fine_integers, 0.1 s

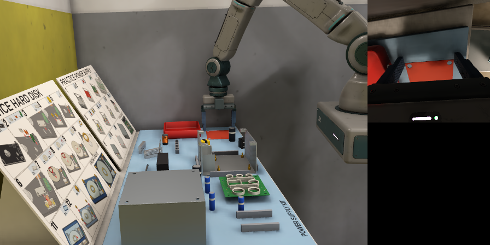R 495 -224 24, 0 0 -100, -99 -12 0, 95. Base. Camera 422 1097 369, 15 -96 -24, -99 -14 -3
49456,-22399,2401,-23539,20797,5,9530,0,0,0

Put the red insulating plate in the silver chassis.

49431,-22431,2841,-23534,20810,24,9035,-4,0,3
